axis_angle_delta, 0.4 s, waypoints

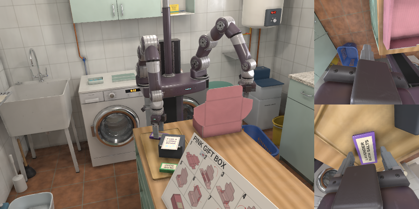R 405 -197 38, 0 0 -100, 85 -53 0, 76. L 385 347 137, -1 0 -100, -35 -94 0, 0. Base. Camera 1631 -451 746, -90 19 -39, 23 97 -6

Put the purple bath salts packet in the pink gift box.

right position: 0.0 -0.1 -1.6; rotation: -0.04 -1.00 -0.02 0.3
left position: 0.0 0.0 0.0; gripper: 0.0
base: 0.0 0.0 0.0
